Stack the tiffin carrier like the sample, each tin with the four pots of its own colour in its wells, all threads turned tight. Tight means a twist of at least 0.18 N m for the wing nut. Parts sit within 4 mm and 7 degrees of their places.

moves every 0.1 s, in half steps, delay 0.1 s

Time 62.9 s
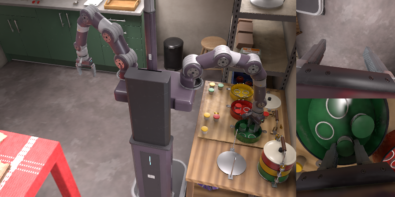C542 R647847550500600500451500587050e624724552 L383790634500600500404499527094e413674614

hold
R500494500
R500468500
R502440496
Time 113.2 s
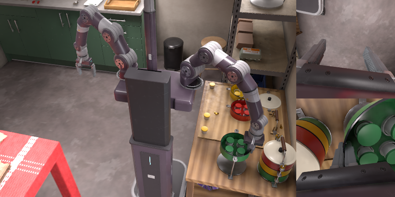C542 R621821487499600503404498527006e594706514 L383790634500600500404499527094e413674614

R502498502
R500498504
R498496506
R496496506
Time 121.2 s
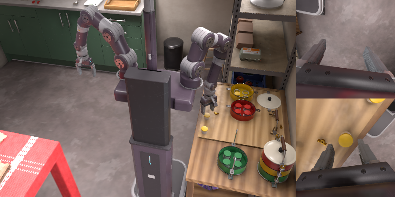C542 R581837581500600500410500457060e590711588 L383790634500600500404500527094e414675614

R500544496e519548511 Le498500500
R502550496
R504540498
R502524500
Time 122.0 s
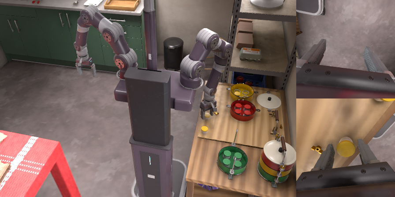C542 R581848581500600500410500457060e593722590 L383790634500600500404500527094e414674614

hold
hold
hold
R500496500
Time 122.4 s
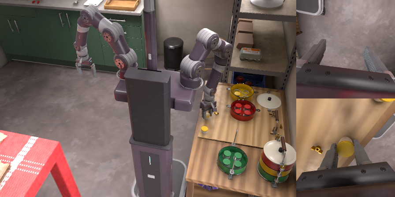C542 R581848581500600500410500457041e593723589 L383790634500600500404500527094e414674614

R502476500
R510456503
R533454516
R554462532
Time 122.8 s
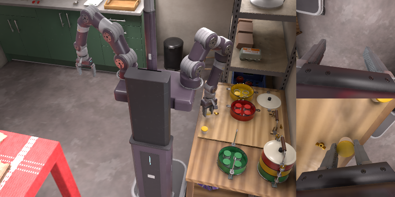C542 R582842581500600500410500457041e593717589 L383790634500600500404500527094e414674614

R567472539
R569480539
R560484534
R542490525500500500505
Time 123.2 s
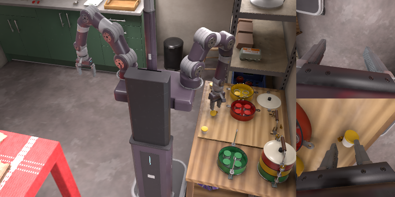C542 R596836590500600500410500457042e595710589 L383790634500600500404500527094e414674614

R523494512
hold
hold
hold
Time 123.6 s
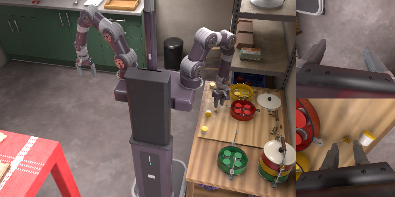C542 R600835592500600500410500457037e596708590 L383790634500600500404500527094e414674614

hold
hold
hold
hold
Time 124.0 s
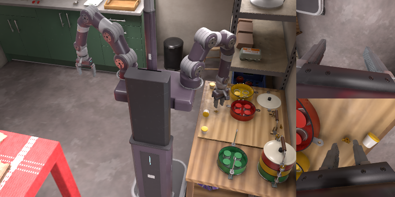C542 R600835592500600500410500457037e596708590 L383790634500600500404500527094e414674614

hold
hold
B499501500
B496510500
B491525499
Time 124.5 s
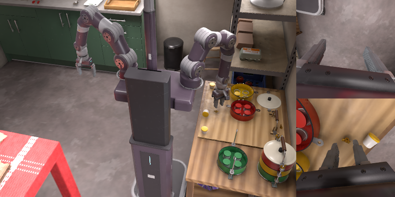C542 R600835592500600500410500457037e595708589 L383790634499600500404499526094e412674613

B486538499
B484545499
B483546499
B486538499
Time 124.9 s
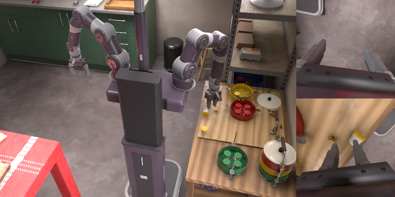C542 R582835590500600500409500458037e576708588 L365791633500600500404500527094e393675612

B491525500
hold
hold
hold
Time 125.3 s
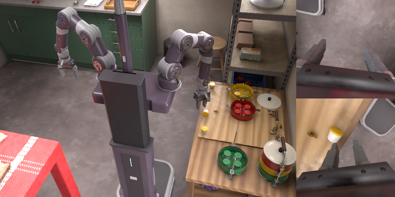C542 R572835589500600500409500458037e570709587 L355791632500600500404500527094e387674612

hold
hold
hold
hold
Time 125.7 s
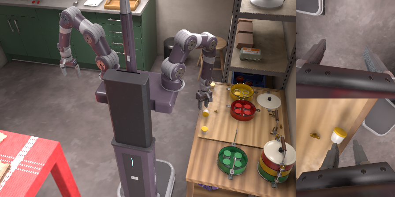C542 R573835590500600500409500458037e569708587 L356790632500600500404500527094e387675612

hold
hold
hold
R506504494502520500521e510506495
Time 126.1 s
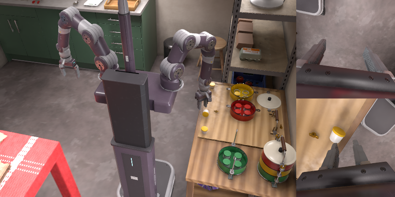C542 R573835590500600500409500458037e569708587 L356790632500600500404499527094e387674612

R511510491506542500500
R513514489508550501500
R515514489506552500500
R517512489506552500500
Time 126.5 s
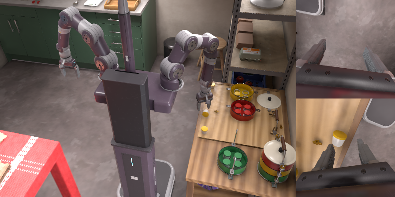C542 R575838588500600504401501486058e575711585 L356791632500600500404500527094e387674612

R515512489506552500500
R515512491506548500500
R513510491506542500500
R507506492504526500500
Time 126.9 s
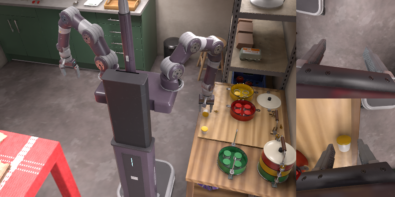C542 R579841586502600507403500523058e580714582 L356790632500600500404500527094e387674612

hold
hold
hold
hold
hold
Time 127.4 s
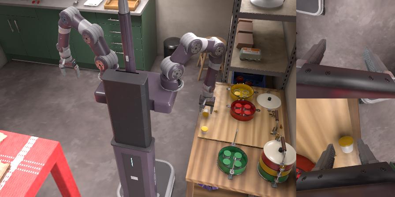C542 R579841585502600508405500530058e581714582 L356790632500600500404500527094e387674612

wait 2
R498520500
R498538502500502500500
R500542502
R502536500
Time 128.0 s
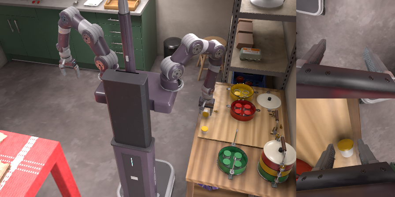C542 R579847586502600508405500531058e581719582 L356790632500600500404500527094e387674612

R500522500
hold
hold
hold
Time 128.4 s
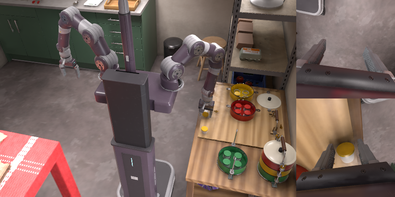C542 R579851586502600508405500531058e581724583 L356790632500600500404500527094e387674612

R500500498500500500479
hold
hold
hold
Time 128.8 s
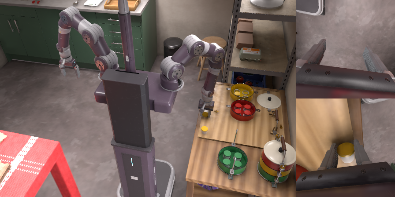C542 R579851586502600508405500531041e581724583 L356790632500600500404500527094e387674612

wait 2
R500486500
R500474498
R500460498
R502454498498498500500
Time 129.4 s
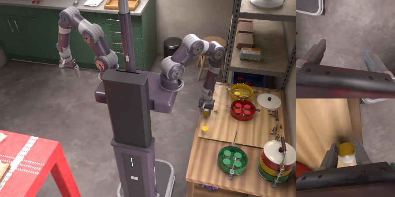C542 R579846586503600508405500531041e581719583 L356790632500600500404499527094e387674612

R508470495488488495500e483470513
R515488491477476490500e486488531
R519496489471470486500e500500552 Le500498502
R519496485467466484500
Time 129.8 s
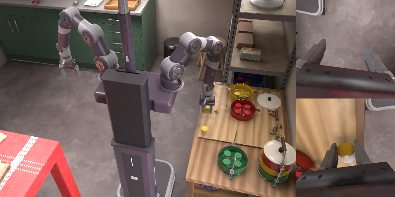C542 R582841584509599495402509516041e579715589 L356790632500600500404500527094e387674612

R519498483465466483500
R521496484463464483500
R521494484463464483500
R523492484463464483500
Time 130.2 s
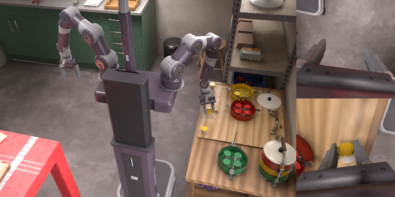C542 R586841581522595476403520489041e580716598 L356790632500600500404500527094e387674612

R523492484463466483500
R523492486463466483500
R523492488465464483500
R525492488465464483500
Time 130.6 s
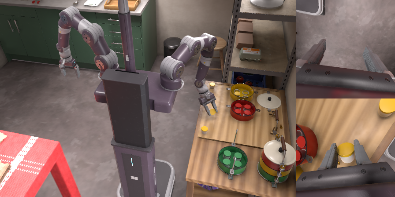C542 R591839578540583460412523459041e576722608 L356790632500600500404500527094e387674612

R525492490465464483500
R523492490465464483500
R523490490465464483500
R525490492465464483500
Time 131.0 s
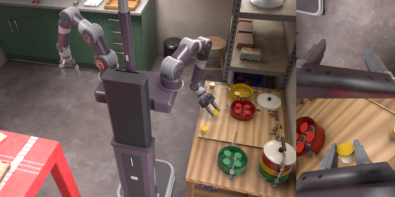C542 R596837576560566454429517432041e571731614 L356790632500600500404500527094e387674612

R525496494467464482500
R523504494467464484500
R518520495473470486500
R510536495483480491500
